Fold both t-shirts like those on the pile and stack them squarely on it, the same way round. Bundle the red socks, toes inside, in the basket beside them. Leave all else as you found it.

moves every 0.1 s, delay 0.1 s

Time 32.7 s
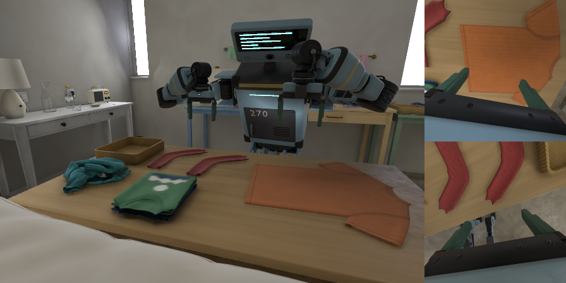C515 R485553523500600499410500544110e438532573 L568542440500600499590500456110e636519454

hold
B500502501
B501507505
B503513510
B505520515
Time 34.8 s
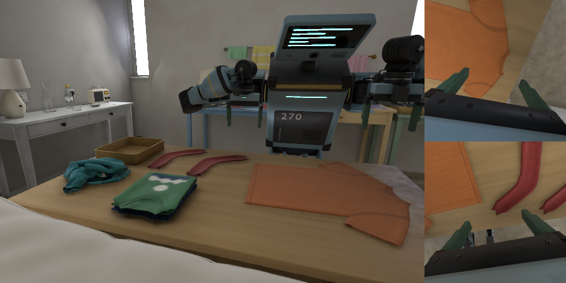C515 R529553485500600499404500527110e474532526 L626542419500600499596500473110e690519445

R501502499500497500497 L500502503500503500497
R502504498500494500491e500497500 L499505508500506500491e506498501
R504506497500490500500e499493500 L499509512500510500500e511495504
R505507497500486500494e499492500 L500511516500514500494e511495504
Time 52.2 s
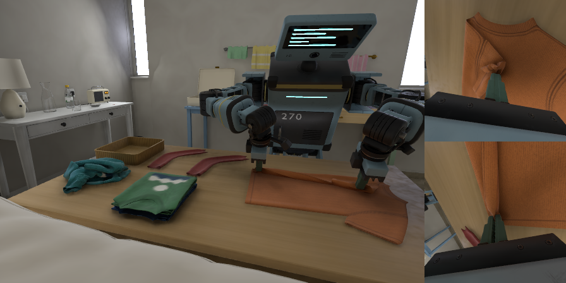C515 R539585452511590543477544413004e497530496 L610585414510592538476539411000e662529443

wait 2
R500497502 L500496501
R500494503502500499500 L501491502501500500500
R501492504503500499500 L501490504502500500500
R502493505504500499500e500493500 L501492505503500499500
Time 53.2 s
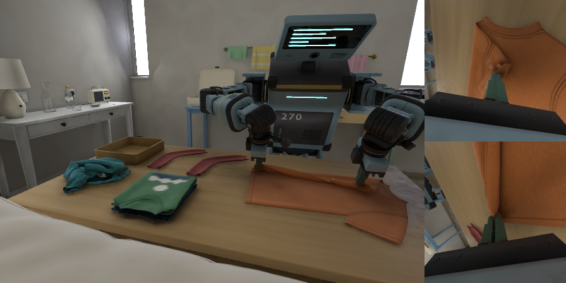C515 R539583454513587548478550416004e497528495 L610582416511590542477543413000e662528443

R499501498501500500506 L499501499501500500510
R499501495502500500519 L499503497501500500522
R498501492 L498503494
R498501490500500500505 L497502492500500499511
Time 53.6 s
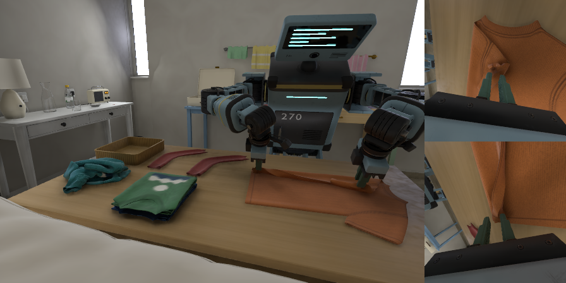C515 R539583453513586550478552417023e498528494 L610582415511590542477544413022e661528443

R497501489498500500500 L497501491499500500500
R497500489496500501503 L497500490498500501503
R498499489495500502500 L498499491497500501500
R498498489495500501500 L498499493496500501500
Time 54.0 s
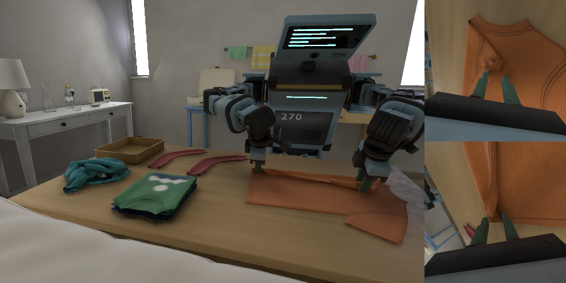C515 R538583448512587547477548416030e501528493 L609583411511591541477542412030e656528444

R498498490496500501500 L498498493496500501500
R497497491495500501500 L498497493496500501500
R498495492495500501500 L498495494495500501500
R498494493495500501500 L499494495495500501500
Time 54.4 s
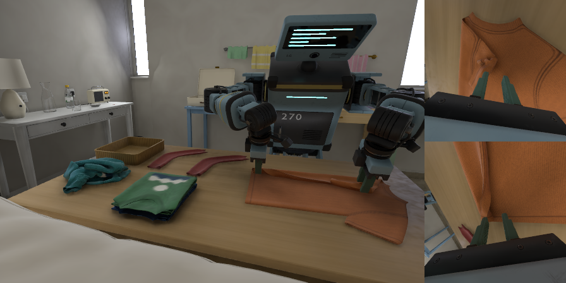C515 R536582444511591540477542412030e501527492 L608582408509593535476537410030e655527444

R498493492495500502500 L499493495496500501500
R498491492495500502500 L499492495496500501500
R499490493495500501500 L499490495496500501500
R498489494495500501500 L499489496496500501500
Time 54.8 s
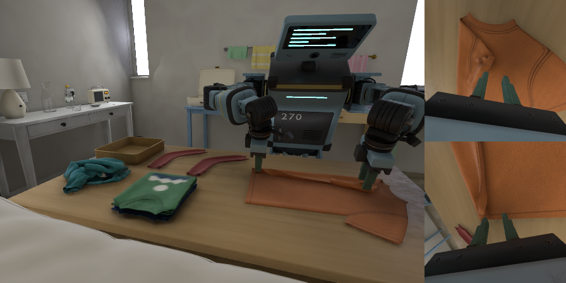C515 R536578441509594534476535409030e501524492 L607578405508595529475530408030e657525443

R498488494495500501500 L499489497496500501500
R499487494495500501500e499489500 L499488497496500501500
R499488496496500501500e497489503 L499488497496500501500
R499490497497500501500 L500490498497500501500
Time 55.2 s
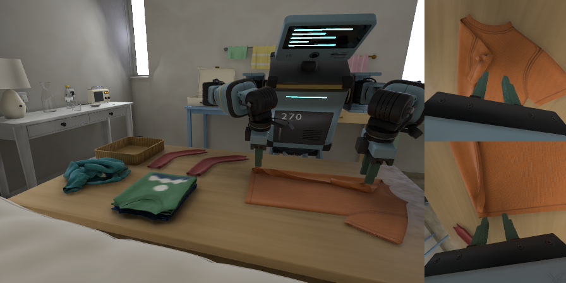C515 R535573438507596526475527407030e500521493 L607573404506597523475524406030e660522443

R499493498498500501500 L500493499498500501500
R500494498498500500500 L500495500
R500497499499500500500 L500498500499500500500
L500499500
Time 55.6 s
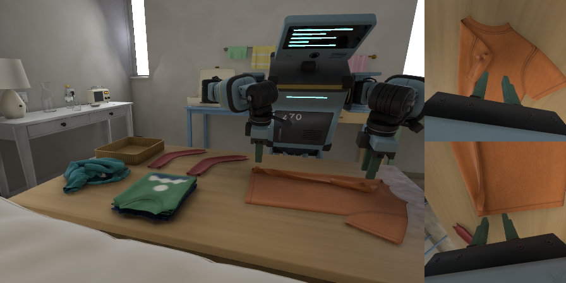C515 R535570437506597523475524406030e499518493 L607570404505598520475521406030e662520443

hold
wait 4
L501500500
hold
hold
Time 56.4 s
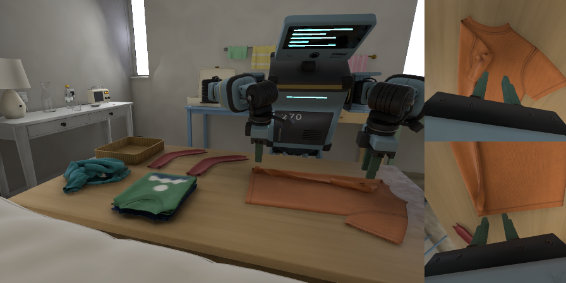C515 R535570437506597523475524406030e499518493 L607570404505598520475521406030e662520443

hold
R502501504499503501503 L500501504499497500500
R505501508498506501506 L501501508498494500503e513497499
R509502511497510502500 L503502514497490499500
R511503514497513502505 L503502518497487499500
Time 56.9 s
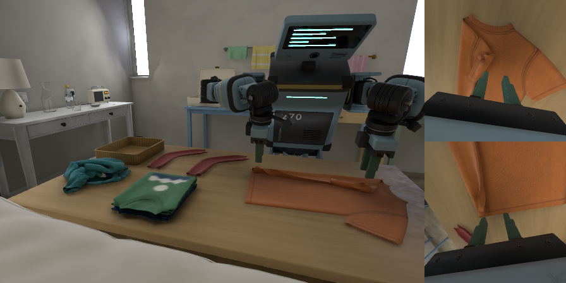C515 R536570439506597522471523407036e498518495 L607570405505598519479519404033e665519443

R511504515497514502500 L503504520497486500500
R511504515496514503504 L503504519496486500503
R511504514496515503500 L503504518496486500500
R510504513496515503505 L503503517496486499500
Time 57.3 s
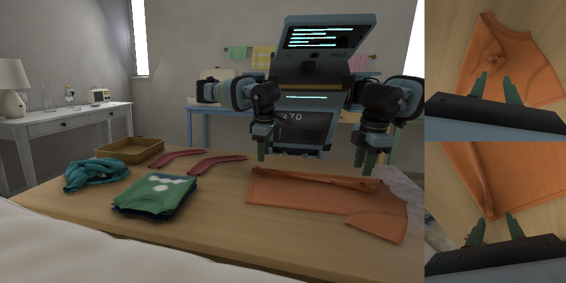C515 R541572445506599515451516414045e493519499 L609572414502599514499514401036e675520443

R509505513496514503500 L502504516496486499500
R509505513497514502504e495497505 L502505515497486500503
R508505511497514502500 L502505514497486500500
R508504510496514503505 L503504513496486499500e508498501
